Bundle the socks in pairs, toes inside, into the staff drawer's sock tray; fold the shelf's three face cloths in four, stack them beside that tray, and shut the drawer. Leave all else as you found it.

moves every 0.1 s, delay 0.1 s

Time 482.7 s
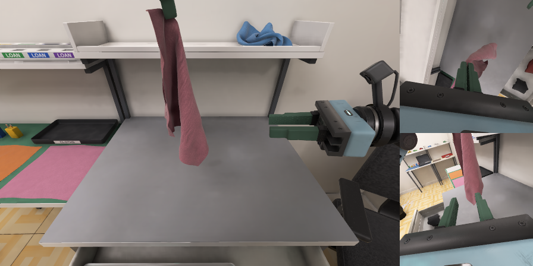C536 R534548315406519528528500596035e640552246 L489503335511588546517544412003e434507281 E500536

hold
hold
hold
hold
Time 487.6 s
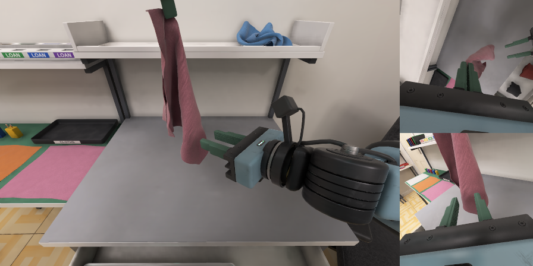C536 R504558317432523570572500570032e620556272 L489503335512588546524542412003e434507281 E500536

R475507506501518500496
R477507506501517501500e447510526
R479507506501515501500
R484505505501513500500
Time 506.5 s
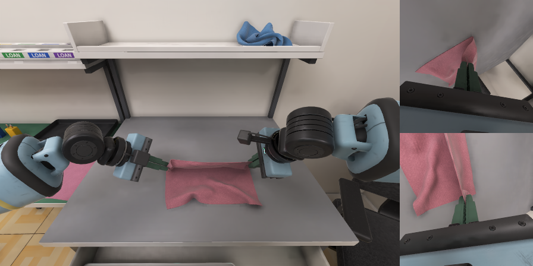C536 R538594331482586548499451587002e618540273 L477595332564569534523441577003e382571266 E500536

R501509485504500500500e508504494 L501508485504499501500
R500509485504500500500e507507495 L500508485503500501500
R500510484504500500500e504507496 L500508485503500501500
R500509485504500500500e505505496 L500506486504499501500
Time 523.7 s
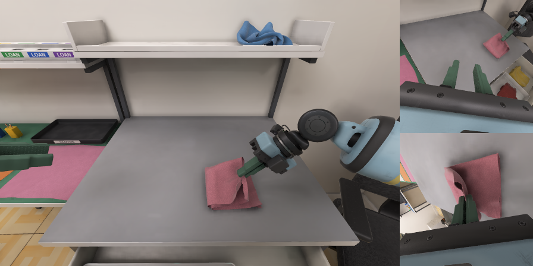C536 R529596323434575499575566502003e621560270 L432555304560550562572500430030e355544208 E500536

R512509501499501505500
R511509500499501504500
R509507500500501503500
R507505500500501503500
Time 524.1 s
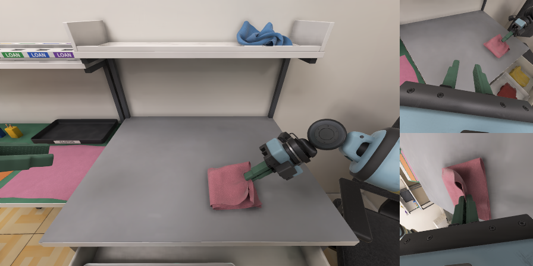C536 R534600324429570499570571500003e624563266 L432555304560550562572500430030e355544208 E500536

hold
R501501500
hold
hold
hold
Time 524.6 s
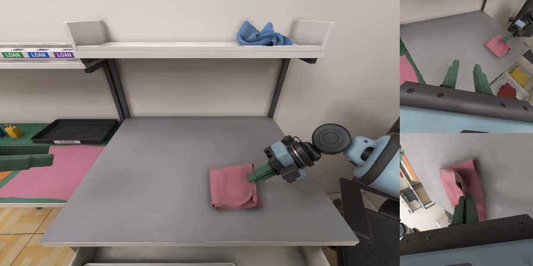C536 R536601324427568500568573499003e626564264 L432555304560550562572500430030e355544208 E500536

hold
R501500500
R502501500
R503501500
R503501499499500500510
R502501499499500500507
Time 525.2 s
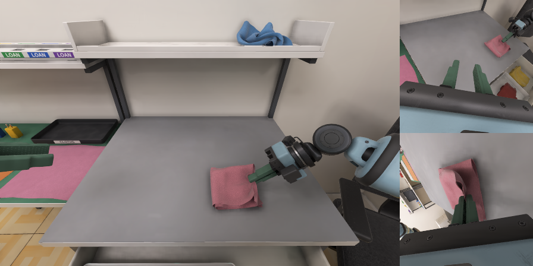C536 R537602324427568499568573499004e626565264 L432555304560550562572500430030e355544208 E500536

hold
hold
R500500501500500500508
hold
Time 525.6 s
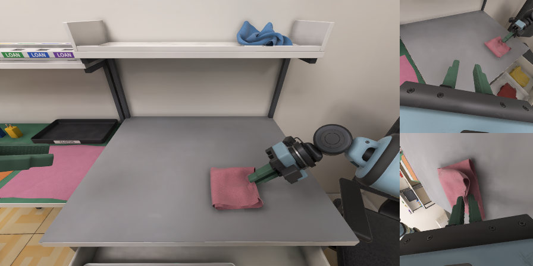C536 R537602324427568499568573498010e626565264 L432555304560550562572500430030e355544208 E500536

hold
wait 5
R504498499
R510497499
R514495500501500500500
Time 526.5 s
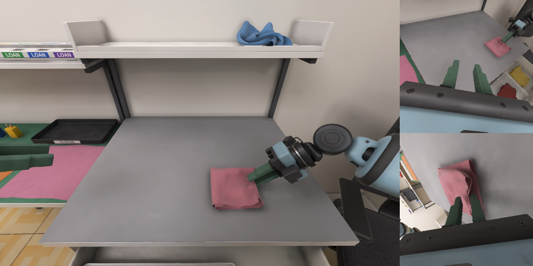C536 R538602324427568499568573498018e626565263 L432555304560550562572500430030e355544208 E500536

R515493500501500499503
R512490499500500495500
R509488499500500491504
R506486499501499488500
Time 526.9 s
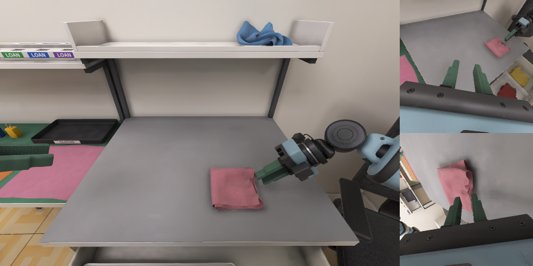C536 R543599324429570500570571499021e628562261 L432555304560550562572500430030e355544208 E500536

R505484499501499486503
R504482499500499486500e494479510
R503481499500500488500
R502484500500500490500
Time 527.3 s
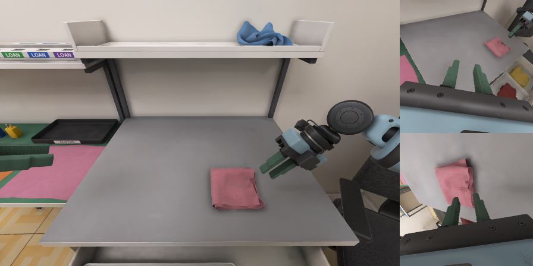C536 R546592323444583500583556501028e627555265 L432555304560550562572500430030e355544208 E500536

R502488500500500492500
R501493500
R500498500500500499503
hold
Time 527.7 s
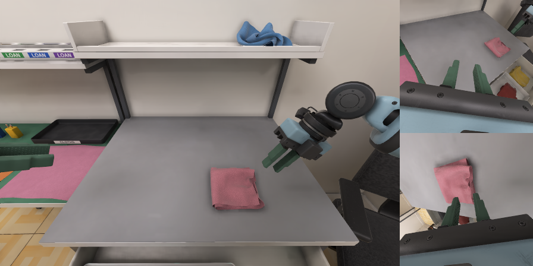C536 R547587323453588500588547501028e625550267 L432556305560550562572500430030e355544208 E500536

hold
hold
hold
R495501500500500497500
R489501500500500493505
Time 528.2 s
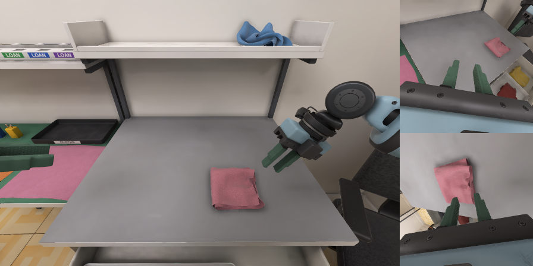C536 R546587323454589500589546501031e625551267 L432556305560550562572500430030e355544208 E500536

R483502500500499490500
R480504500500500487505
R479506500500500485500
R480507500500500483504e470486522
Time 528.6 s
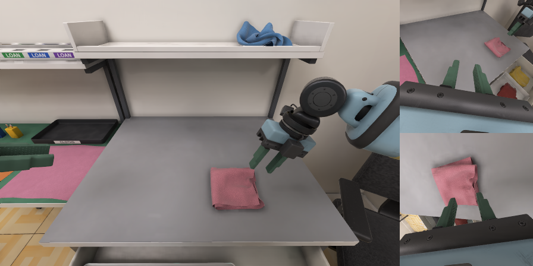C536 R539588323469595500595531501041e618548274 L432556305560550562572500430030e355544208 E500536

R484509500499500483500e468487521
R488510500499500484500e469490518
R490513500500500488500
R492517499500500493500
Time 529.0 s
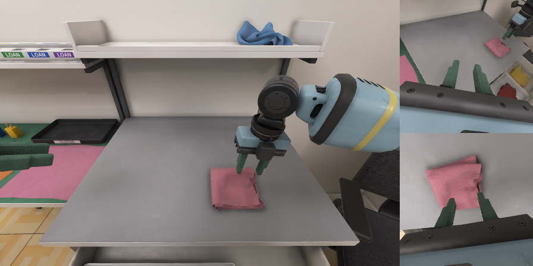C536 R533592323492600499600508501045e605543283 L432555304560550562572500430030e355544208 E500536

R494521499500500496500
R496522500500500497500
R497519500500500498500
R499515499500500498500
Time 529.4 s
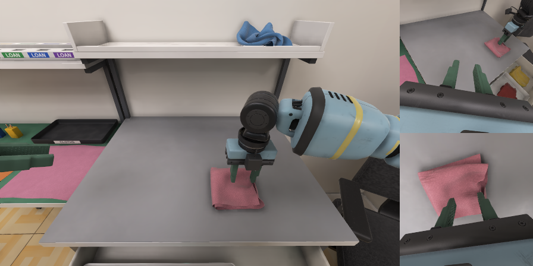C536 R530601323499600499600501501045e599545285 L432556304560550562572500430030e355544208 E500536

R500508499
hold
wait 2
R500502501
R500505501501500500500
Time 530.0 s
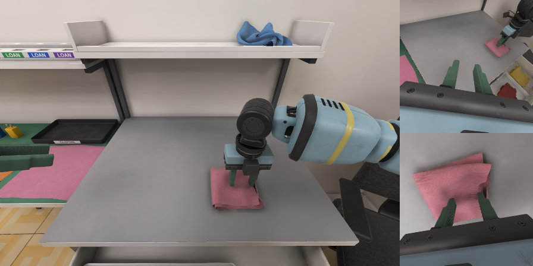C536 R530604323500600499600500501045e598547286 L432555304560550562572500430030e355544208 E500536

R500506500
R500506500
R500506500
R500506501
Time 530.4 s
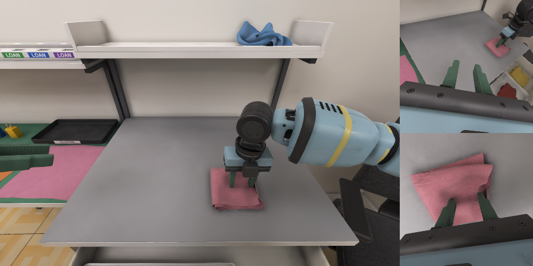C536 R530606323500600500600500501045e598548286 L432555304560550562572500430030e355544208 E500536

R500505501
R500504500
R500500500
hold
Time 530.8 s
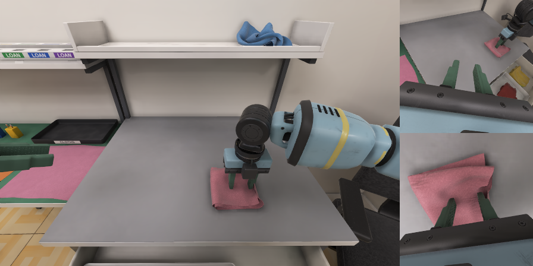C536 R530608323500600500600500501045e598549286 L432555305560550562572500430030e355544208 E500536

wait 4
R500501500
R500502500
R500503500
R500503500
R500503500500500501490
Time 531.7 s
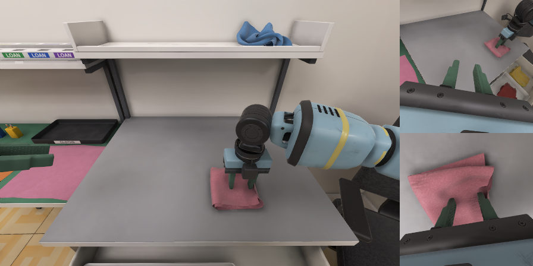C536 R530607323500600500600500501045e598549286 L432555305560550562572500430030e355544208 E500536

R499504500500500501490
R498504500500500500490
hold
R497504500500500500490
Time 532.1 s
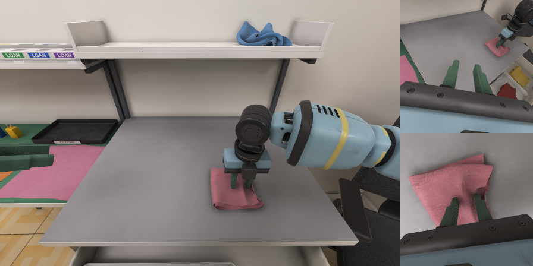C536 R530608323500600501600500501031e598549286 L432555305560550562572500430030e355544208 E500536

hold
R498504500500500501490
R497504500499500501490
R497504499499500501493
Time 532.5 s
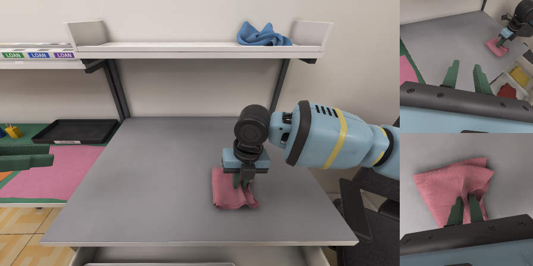C536 R529607323500600501600500501014e597549286 L432555305560550562572500430030e355544208 E500536

R497503499500500500493
R497504499500500500495
R497504500500499500495
R498504500499500501495
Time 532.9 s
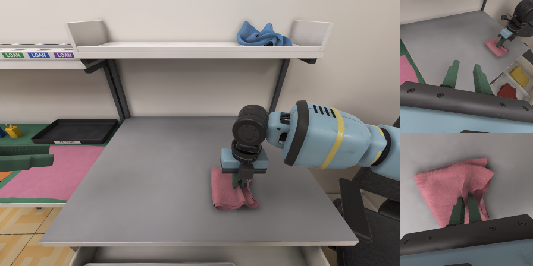C536 R528608323500600501600500501009e597549287 L432555305560550562572500430030e355544208 E500536

hold
R499503500500500500500
hold
R499504500
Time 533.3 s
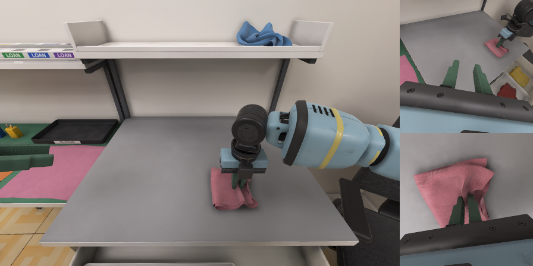C536 R528607323500600501600500501009e596550287 L432555305560550562572500430030e355544208 E500536

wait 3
R499500499
R498496499
R497491500499500501500
R497486500
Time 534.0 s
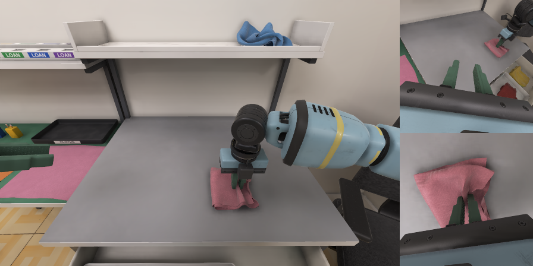C536 R527607323500600501600500501009e596549287 L432555304560550562572500430030e355544208 E500536

R497483499
R497482498
R498482498
R499481498
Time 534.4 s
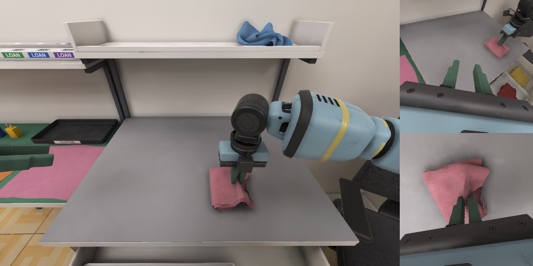C536 R526600322499600500600501501009e596546287 L432555304560550562572500430030e355544208 E500536

R499481497
R499482496
R500482495e500487499
R500482494499500500500
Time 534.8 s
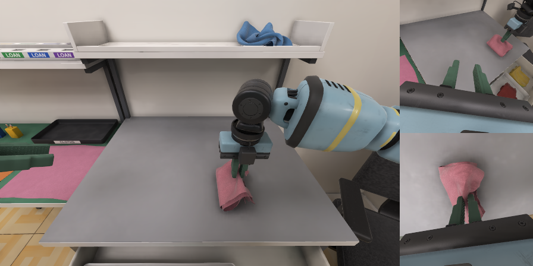C536 R526592321500600500600500501009e595543287 L432555304560550562572500430030e355544208 E500536

R500483494
R501486494
R501489495
R501491496
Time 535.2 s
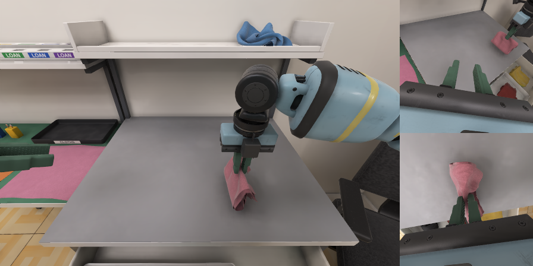C536 R526585319500600499600500501009e596539286 L432556305560550562572500430030e355544208 E500536

R500495498
hold
hold
hold
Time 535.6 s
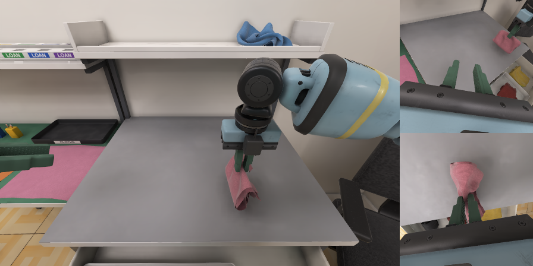C536 R526583318500600499600500501009e596538286 L432556305560550562572500430030e355544208 E500536

hold
hold
hold
hold
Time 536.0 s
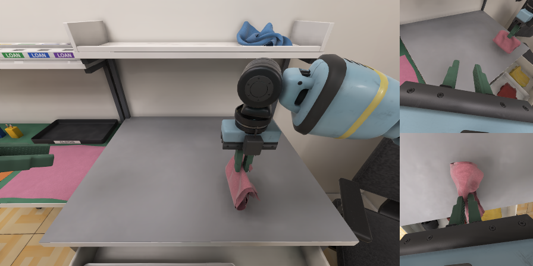C536 R526583318500600499600500501009e596538286 L432556305560550562572500430030e355544208 E500536

hold
hold
hold
B492500500
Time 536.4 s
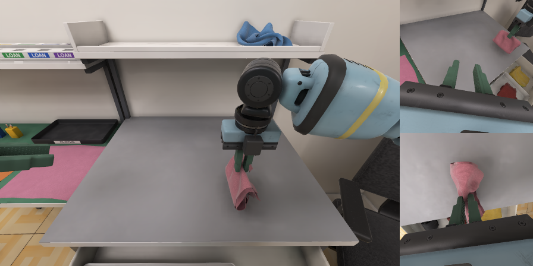C536 R526583318500600499600500501009e596538286 L432556305560550562572500430030e355544208 E500536

B478500500
B464500500
B459500501
B465500501
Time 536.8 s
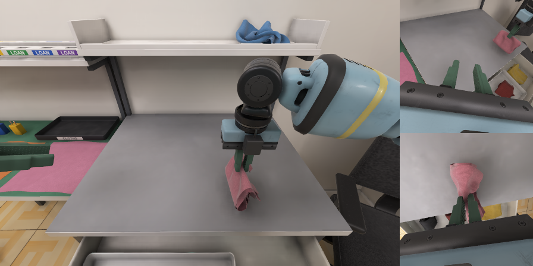C536 R526583318500600499600500501009e596537285 L432556304561550562572500430030e355544208 E500536

B481500500
hold
hold
hold
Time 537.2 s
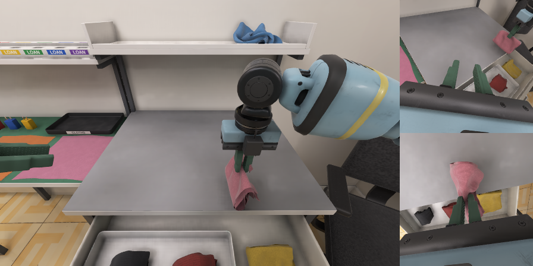C536 R526583318500600500600500501009e596538287 L432555305560550562572500430030e355544209 E500536

hold
hold
hold
hold
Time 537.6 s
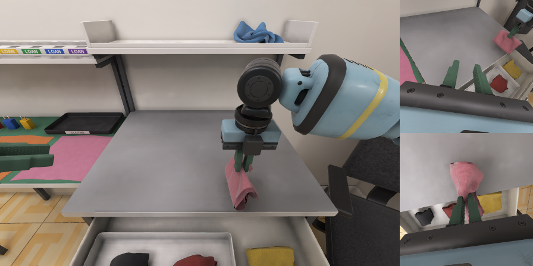C536 R526583318500600499600500501009e596538286 L432556305560550562572500430030e355544209 E500536

hold
E497506
E487526
E473552
E463571
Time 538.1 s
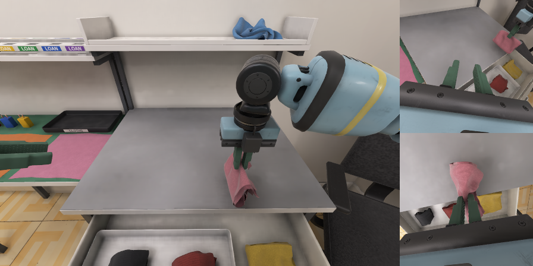C538 R525582318500600499600500502009e595537288 L431555304560550563573500431030e355543206 E499538

E464569
E475547
hold
hold
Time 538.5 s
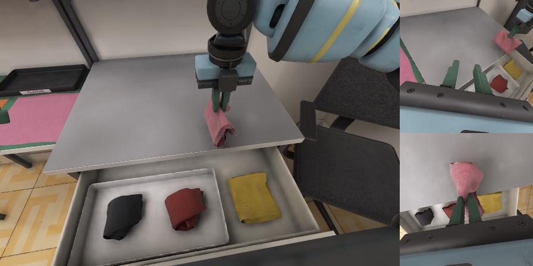C553 R511576323500600499599500516009e586531303 L420549295550550571582500442030e360537188 E491553

hold
hold
hold
hold
R501500495
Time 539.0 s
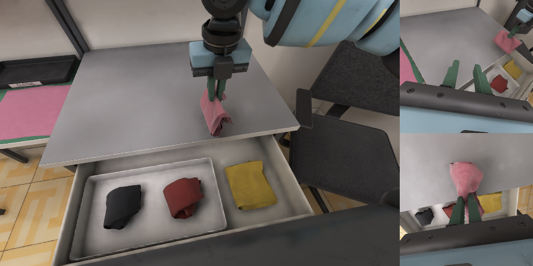C555 R510575323500600499598500518009e584530304 L419548294549550572583500444030e360536186 E490555

R503500490
R505500486
R506500483
R508501479
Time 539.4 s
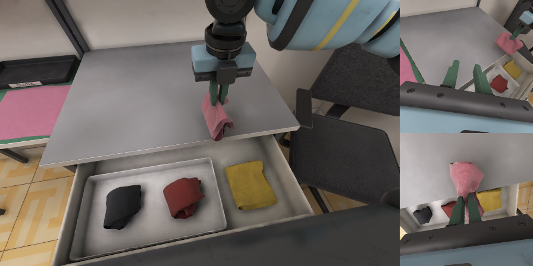C555 R511575319500600499598500518009e586530304 L419548294549550572583500444030e360536186 E490555

R509501478
R509501478500500500500
R509501478
R509501478
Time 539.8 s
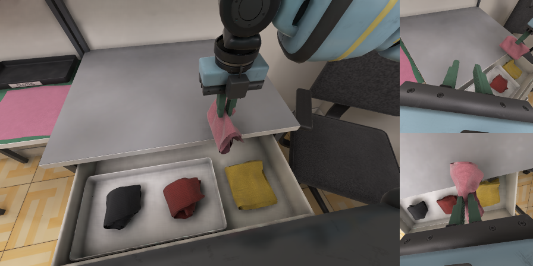C555 R515576310500600500598500518009e591531303 L419548294549550572583500444030e360536186 E490555

R509501479e510497496
R510502480
R511504480
R512507479500500500500
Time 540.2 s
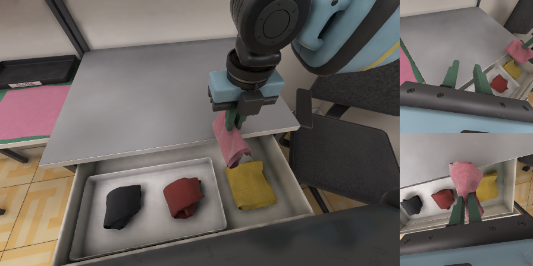C555 R520576301500600500598500518009e596530301 L419548294549550572583500444030e361536186 E490555

R514509478
R515511479
R514513481
R512515484
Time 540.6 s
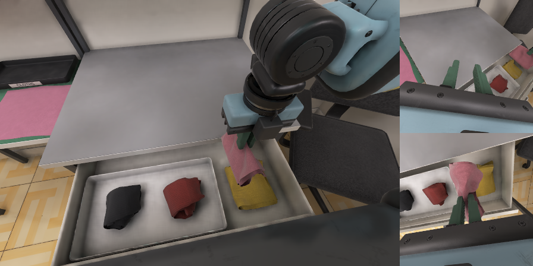C555 R526581291500600500598500518009e602532299 L419548294549550572583500444030e360536186 E490555

R510516488
R506517492
R503517496e501507499
R501519498e500507500
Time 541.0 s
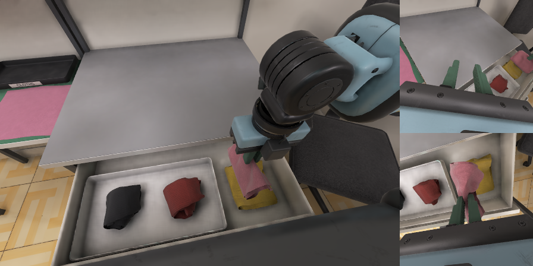C555 R529588287500600500598500518009e606536297 L419548294549550572583500444030e360536186 E490555

R501520499e501509499
R501522499e500512499
R500524499e499513500
R500525499
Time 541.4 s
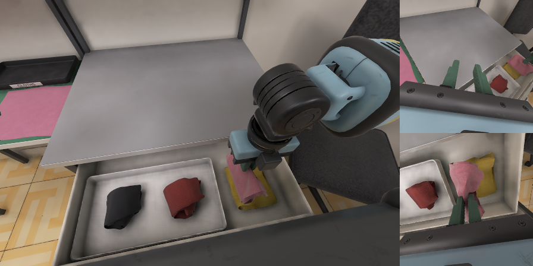C555 R529597286500600500598500518009e606541297 L419549294549550572583500444030e360536186 E490555

R500522500
R500518499
R500513500
R500507500
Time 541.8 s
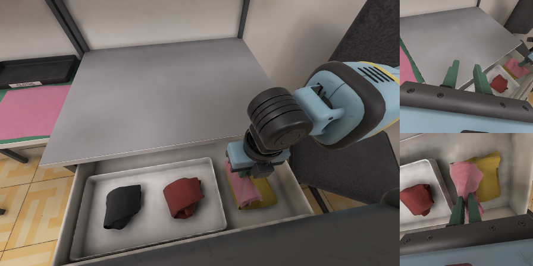C555 R529606286500600500598501518009e606546297 L419548294549550572583500444030e360536186 E490555

hold
hold
R500500500
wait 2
R500503500
R499506500500500499500
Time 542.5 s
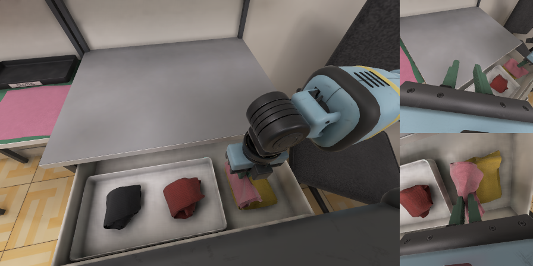C555 R529607286499600500598501518009e606547297 L419548294549550572583500444030e360536186 E490555

R499508500
R499509500
R500509500
R501509501501500501500
